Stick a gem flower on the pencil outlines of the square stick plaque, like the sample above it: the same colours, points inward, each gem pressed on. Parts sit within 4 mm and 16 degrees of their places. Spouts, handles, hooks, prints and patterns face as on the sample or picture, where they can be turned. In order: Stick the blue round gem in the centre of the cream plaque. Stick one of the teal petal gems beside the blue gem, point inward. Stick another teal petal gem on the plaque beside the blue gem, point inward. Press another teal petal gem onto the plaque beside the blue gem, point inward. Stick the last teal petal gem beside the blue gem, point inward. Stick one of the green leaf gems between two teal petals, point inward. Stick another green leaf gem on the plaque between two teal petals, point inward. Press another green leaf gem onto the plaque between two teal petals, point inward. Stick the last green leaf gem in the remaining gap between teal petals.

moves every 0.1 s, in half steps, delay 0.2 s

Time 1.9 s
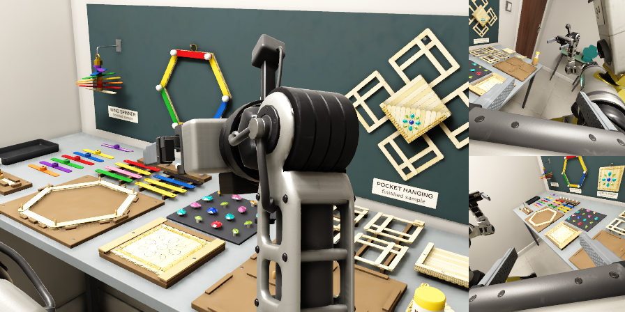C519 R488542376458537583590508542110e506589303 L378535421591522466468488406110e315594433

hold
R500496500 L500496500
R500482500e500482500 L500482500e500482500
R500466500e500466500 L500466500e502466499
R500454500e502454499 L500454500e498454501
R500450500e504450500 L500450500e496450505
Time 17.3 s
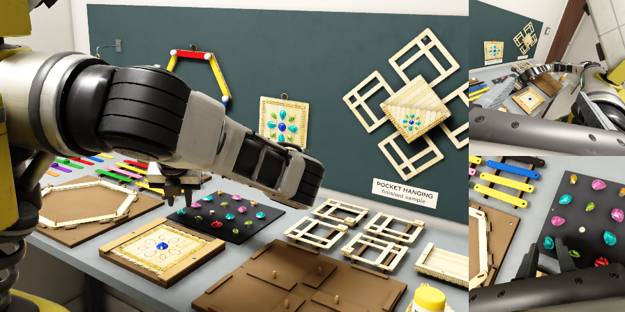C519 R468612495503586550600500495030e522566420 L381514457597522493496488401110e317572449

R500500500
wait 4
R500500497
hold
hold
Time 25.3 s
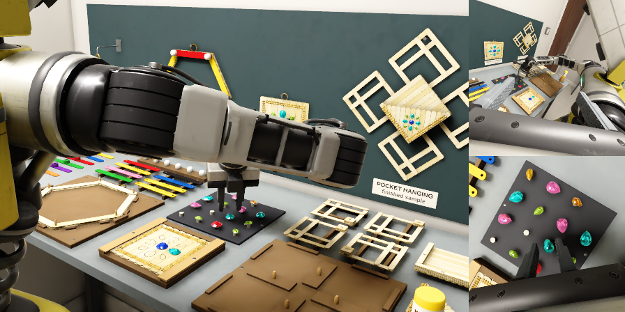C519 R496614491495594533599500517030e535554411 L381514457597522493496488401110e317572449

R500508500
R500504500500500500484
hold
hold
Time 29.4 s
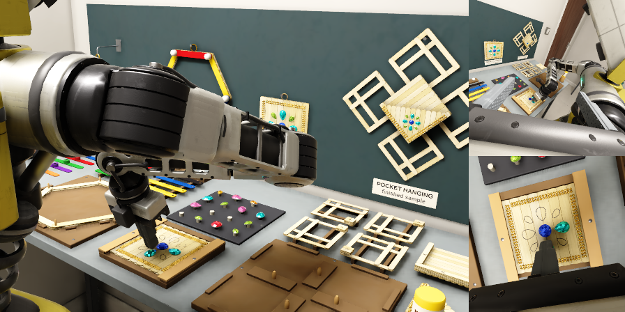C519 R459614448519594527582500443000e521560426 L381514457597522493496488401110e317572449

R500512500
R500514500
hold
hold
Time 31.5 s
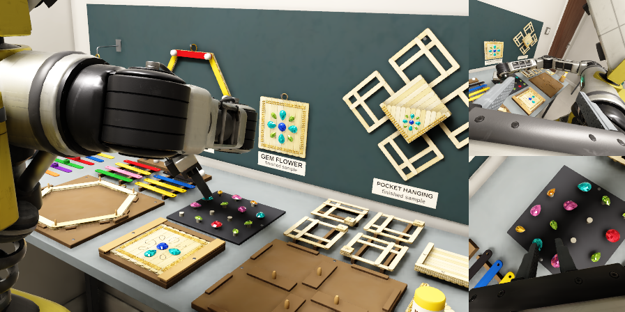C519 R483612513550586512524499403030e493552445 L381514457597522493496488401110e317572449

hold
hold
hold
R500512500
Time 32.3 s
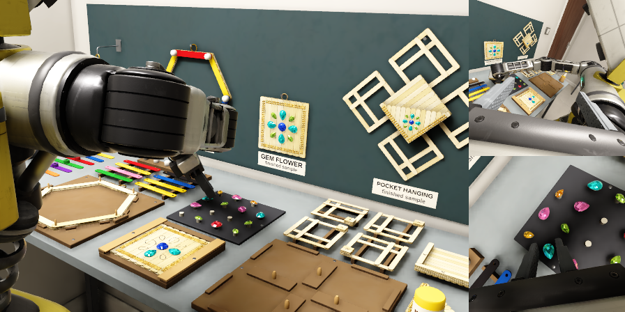C519 R485615516552585511522500402030e488552446 L381514457597522493496488401110e317572449

R497504500500500500484
R500502500
hold
hold
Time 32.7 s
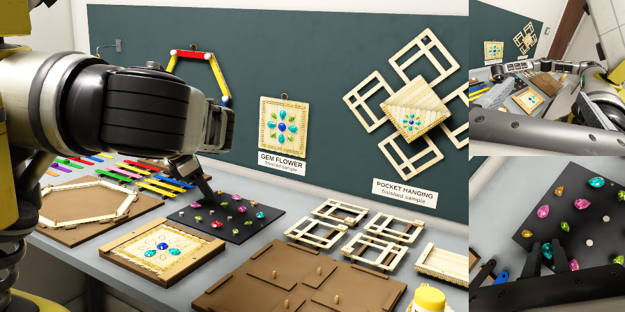C519 R484617515552585511522500402019e487553446 L381514457597522493496488401110e317572449

R501498502500500500494
R501488502
R499478498501498502500
R495478489501486502500
R489486478500472500500
R484490467499460498500
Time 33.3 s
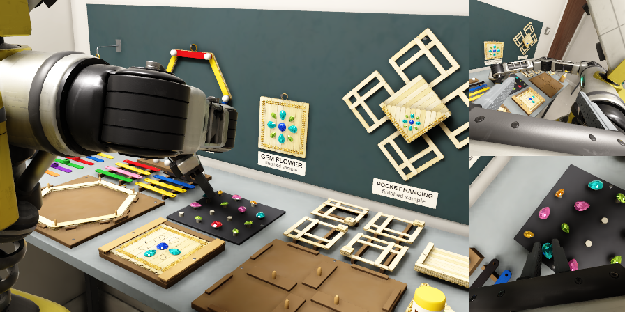C519 R484614515551585512522500403019e489552446 L381514457597522493496488401110e317572449

R478492459500448500500
R476494453500442500500
R472496448498438501500e568486468
R471496450498436501500e562482467
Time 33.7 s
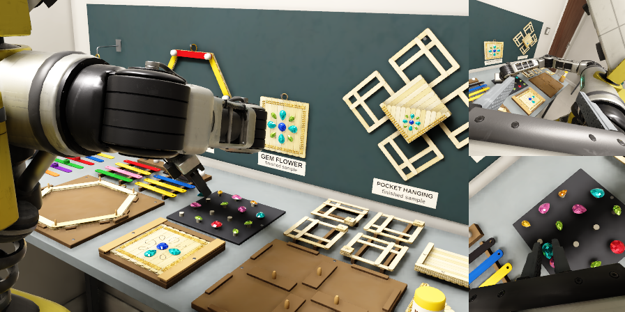C519 R481611509546585527550501413019e503552441 L381514457597522493496488401110e317572449

R471496450500436500500
R469498448500438500500
R469500448498438501500
R469502448498438501500
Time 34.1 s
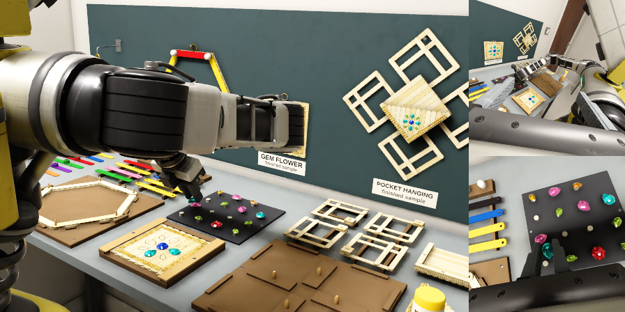C519 R474610496526585547587500451019e520548431 L381514457597522493496488401110e317572449

R469500448500436500500e540482463
R469500448500436500500e538476464
R471502447500438500500
R473504446500438500500
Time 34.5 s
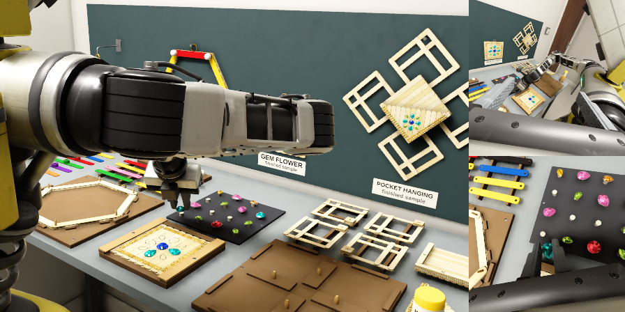C519 R468610486504585553600500492019e528546425 L381514457597522493496488401110e317572449

R471504444500438500500
R470504445498438501500e517470480
R471504447499438498500
R475504449500442500500
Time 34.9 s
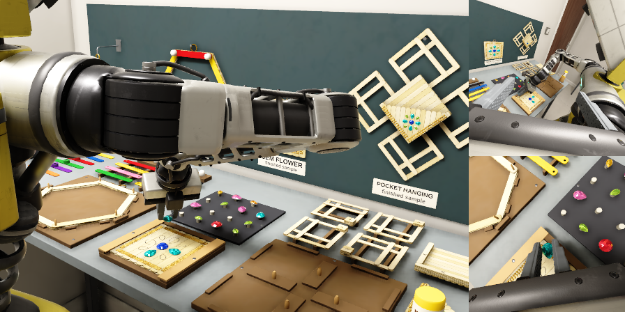C519 R461611472477585548590500544019e535540416 L381514457597522493496488401110e317572449

R477504455500448500500
R482504466500460500500
R488504477500474500500
R495502489500486500500
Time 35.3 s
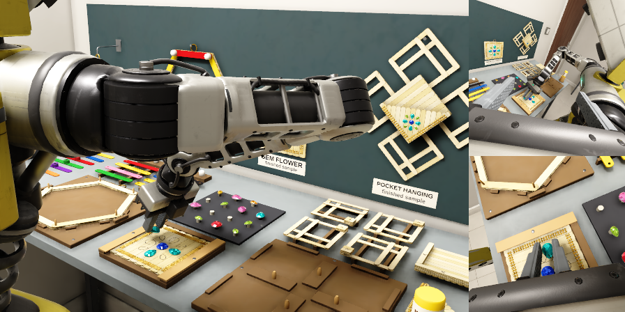C519 R455612462460585534565500576019e537535415 L381514457597522493496488401110e317572449

R499500496
hold
hold
R500510500500504500500
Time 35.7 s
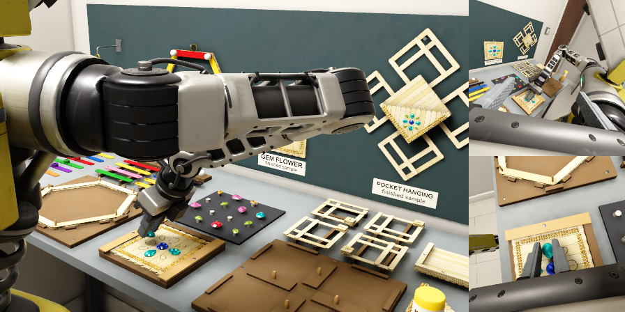C519 R454612460457585530557500582019e537534415 L381514457597522493496488401110e317572449

R500520500
R502518499500502500500
R502512499e495506504
R500508500e496500505
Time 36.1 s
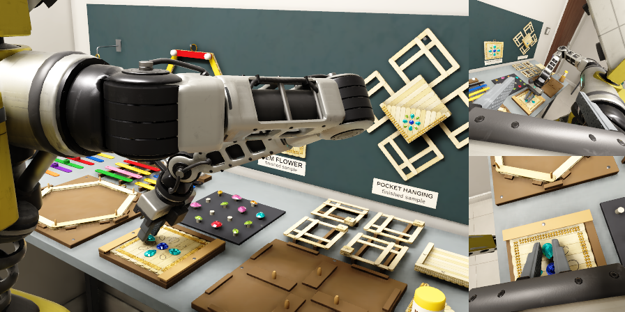C519 R454615460457585531559500581019e537536415 L381514457597522493496488401110e317572449

R500506500500500500510
R500502500500500500504
hold
hold
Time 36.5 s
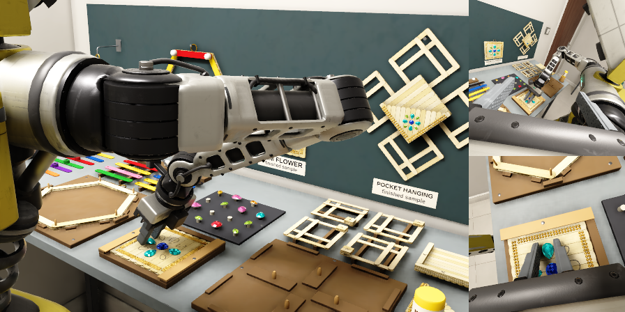C519 R454616459457585531559500581023e536536416 L381514457597522493496488401110e317572449

R500500500
R500490500
R500480500
R498482501
R498490501500500500477
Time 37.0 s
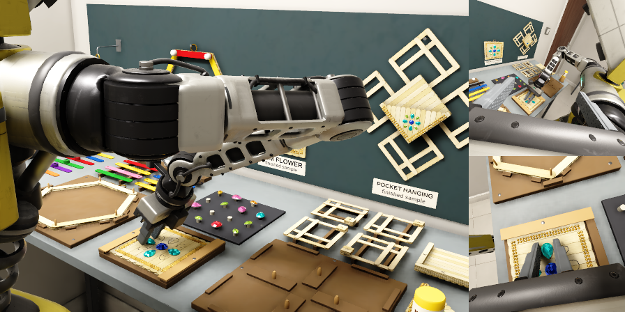C519 R454615459457585531559500581023e536536416 L381514457597522493496488401110e317572449

hold
R500502500
R500506500
R500510500
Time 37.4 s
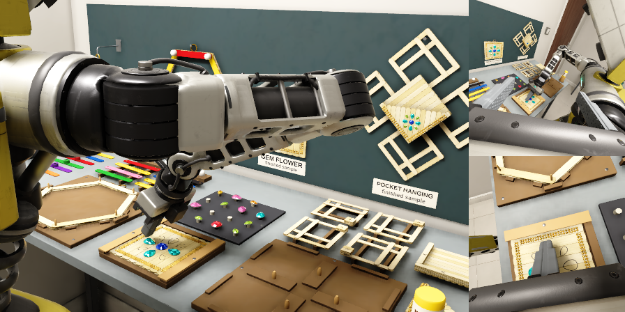C519 R454613459457585531559500581000e537534415 L381514457597522493496488401110e317572449

R500512500
R500514500
hold
hold
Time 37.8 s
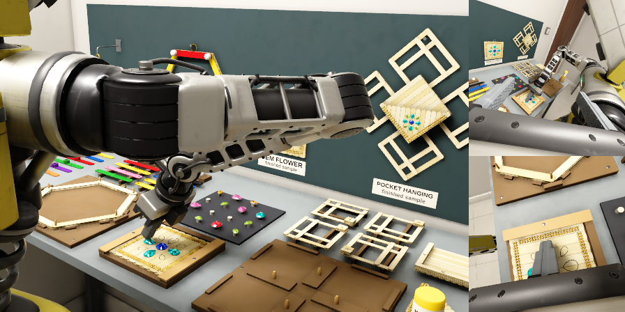C519 R454614460457585531559500581000e536536415 L381514456597522493496488401110e317572449

hold
hold
R500498500
R504486502497502500530
R519480513500510500500
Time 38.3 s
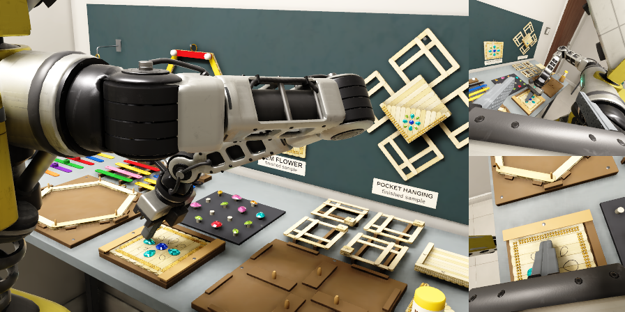C519 R454614459457585532559500581000e537536415 L381514456597522493496488401110e317573449

R542484524500522500500e510486480
R566490539499534498500e518490470
R583494549499542498500e516492468
R592496554500548500500
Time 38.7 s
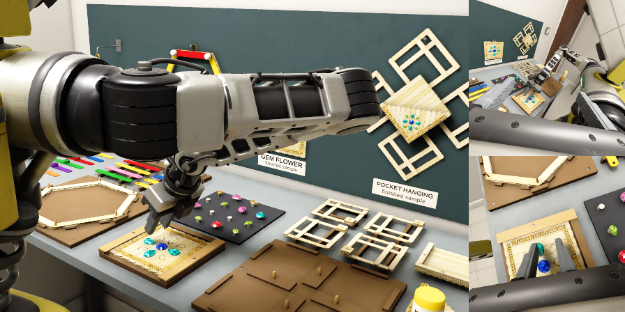C519 R461611463461585536568500573030e538533413 L381514457597522493496488401110e317572449

R597496558500550500500
R599500557499550498500
R599504557499550498500e505504489
R599504557500550500500e498502501
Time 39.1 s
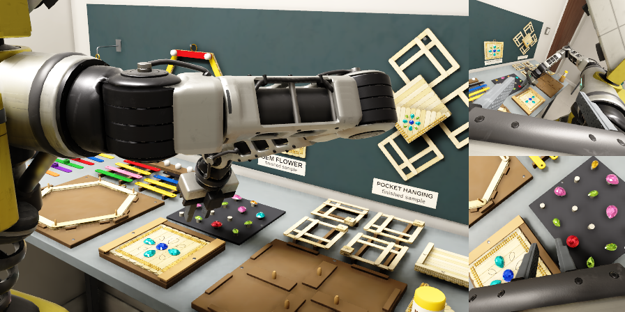C519 R484610477479586547592500540030e542533405 L381514457597522493496488401110e317572449

R597504555500550500500e496504508
R589506551499546498500e495506511
R579506544499540498500e493506515
R559504533500530500500e495502511
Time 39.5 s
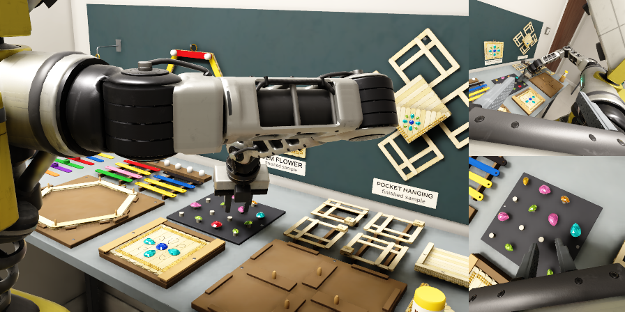C519 R503611487496586551600501507030e542533405 L381514457597522493496488401110e317573449

R538504522500520500500
R520502510502512499500
hold
hold
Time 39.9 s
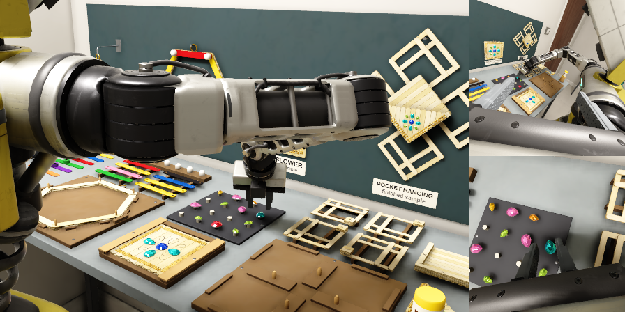C519 R514612494506586550599501487030e541534408 L381514457597522493496488401110e317572450

hold
R500512500500498500500
R500522500500496500500
R500520500
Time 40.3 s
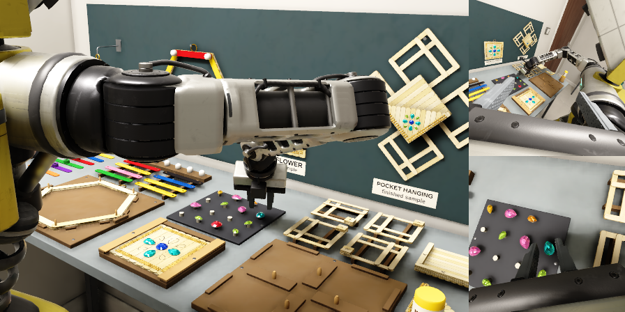C519 R514613494507586551599500486030e541535408 L381514457597522493496488401110e317572450

R500514500
R498508501
R498504501500500500484
hold
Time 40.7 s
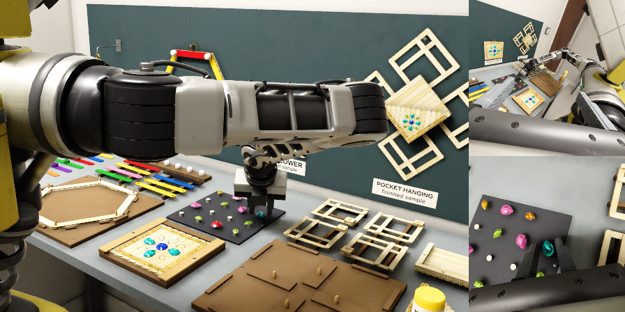C519 R514616494506586551599500488030e540537408 L381514457597522493496488401110e317572450

hold
hold
R500498500500500500494
R500488500
R500476500500498500500
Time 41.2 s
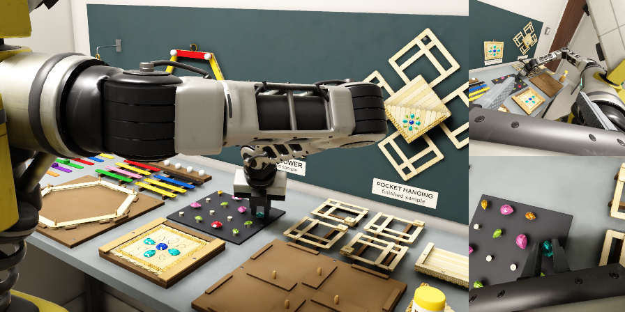C519 R514617494506586551599500488019e540537409 L381514457597522493496488401110e317572450

R492478496500488500500
R482488489500474500500
R474492482500460500500
R467492479500450500500e506480488
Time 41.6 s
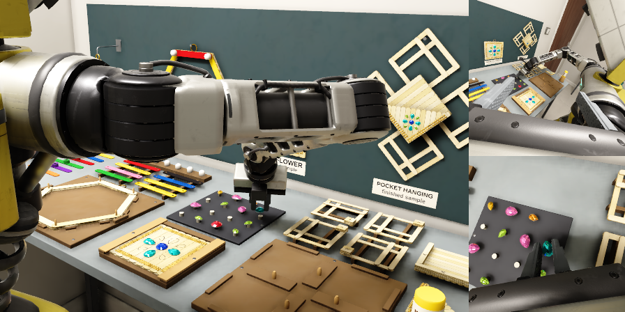C519 R513613494504586551600500492019e541535407 L381514457597522493496488401110e317572450

R463494477500444500500
R459494475500442500500
R458496474500440500500
R460496472500438500500
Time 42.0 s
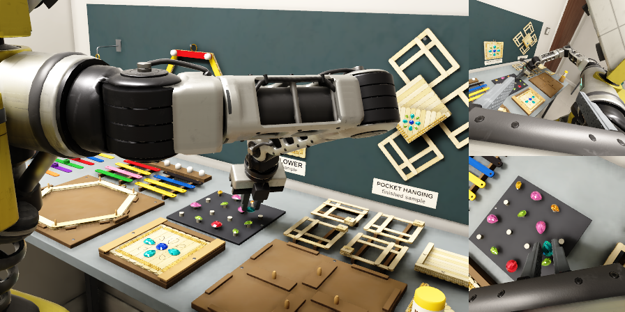C519 R507611489486586549596500527019e542532404 L381514457597522493496488401110e317572449

R461498474500438500500
R460500472500438500500
R460500472500438500500
R462498471500440500500
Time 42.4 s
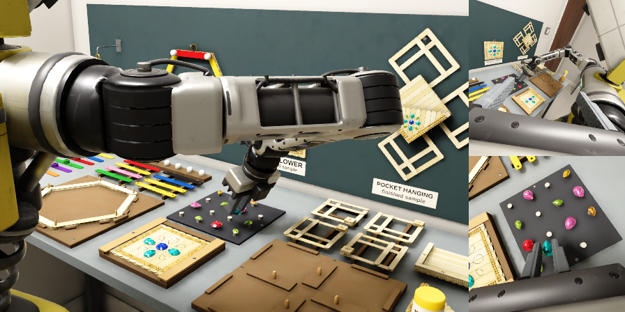C519 R498611484466586538575500567019e543533403 L381514457597522493496488401110e317572449

R462500471500440500500
R462500471500438500500
R463500473500438500500
R463502470500440500500e483502535
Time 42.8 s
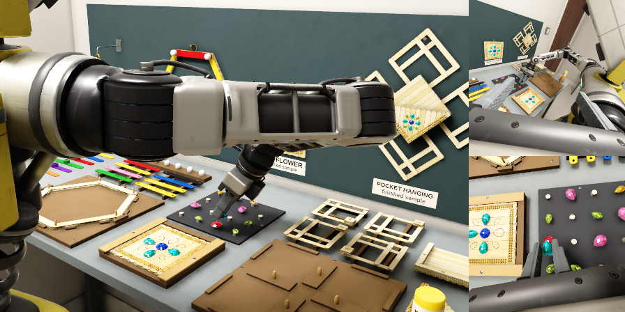C519 R489610477452586519537500593019e542536405 L381514457597522493496488401110e317572449

R464504472502440499500
R464502472502440499500
R466502470500440500500
R467502472500440500500
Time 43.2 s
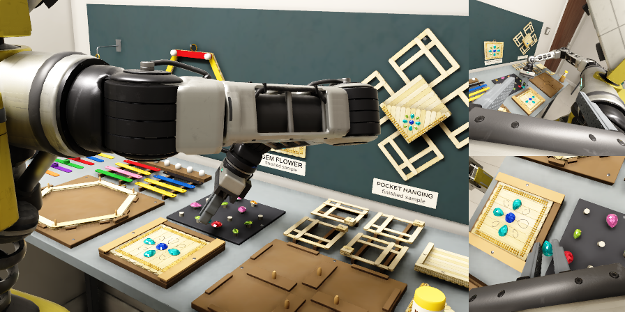C519 R480611470449586493486500599019e537538414 L381514457597522493496488401110e317572449

R466504473500440500500
R467504472499442498500
R468504474499446498500
R473504477500452500500
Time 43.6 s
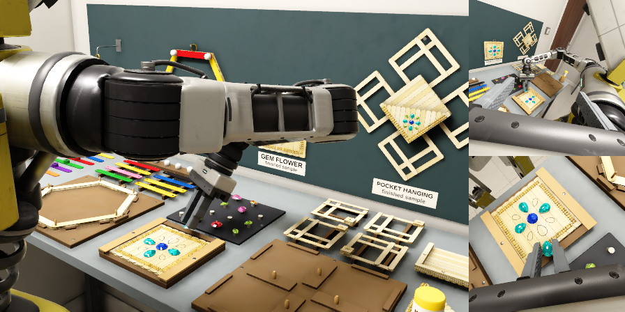C519 R472611464458586471444500583019e531540423 L381514457597522493496488401110e317572449

R481504484500464500500
R487502489500476500500e485496516
R494500495500488500500e493494508
R499500498e496494505
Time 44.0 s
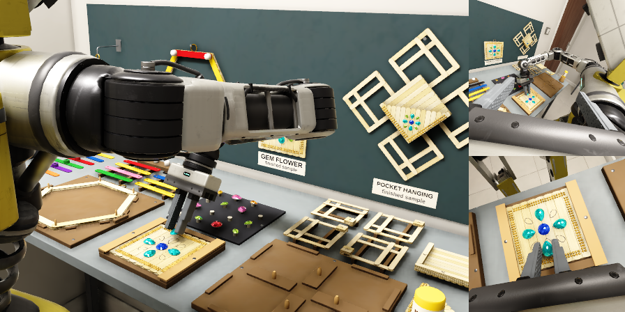C519 R468612460469586460421500562019e526541428 L381514457597522493496488401110e317572449

hold
hold
hold
hold
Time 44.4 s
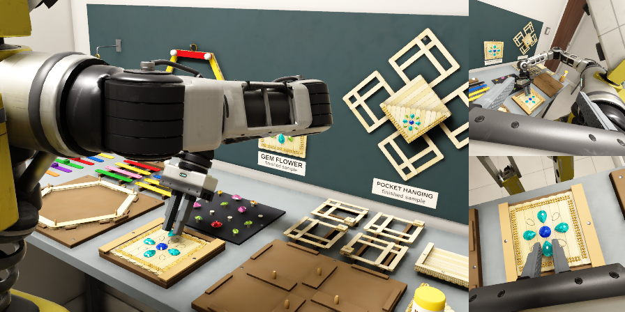C519 R467612459471586458418500558019e525539429 L381514457597522493496488401110e317572449

R500510500
R500520497
R500520497
R500514500500498500500
hold
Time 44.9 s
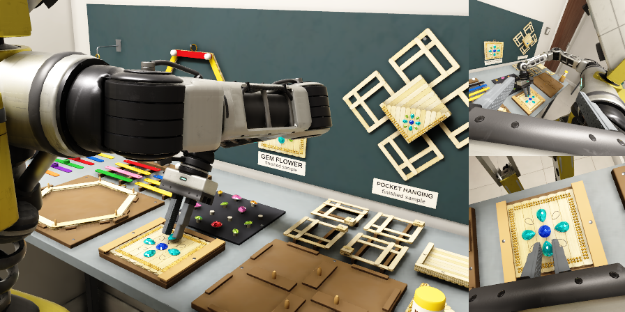C519 R467615459471586458418500558019e525541429 L381514457597522493496488401110e317572449

R500504500500500500510
R500502500500500500505
hold
hold
